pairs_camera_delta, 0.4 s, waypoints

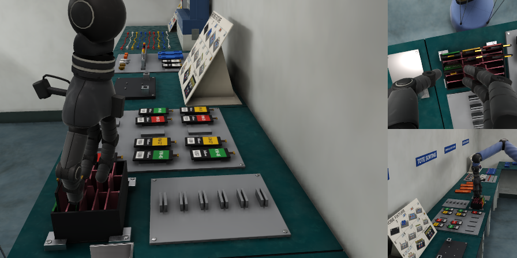R -176 82 617, -17 91 38, 15 -36 92, 49, tips 0 -36 177, 15 35 178, -15 35 178. Camera 416, 0 -92 -39

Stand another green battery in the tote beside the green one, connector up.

position x=-5 y=-39 z=+11 rotation rx=+7.6 ry=+3.3 rz=-6.7 grip=+1 thumb thumb_x=+0 thumb_y=+0 thumb_z=+0 index index_x=+0 index_y=+0 index_z=+0 middle middle_x=+0 middle_y=-1 middle_z=+0
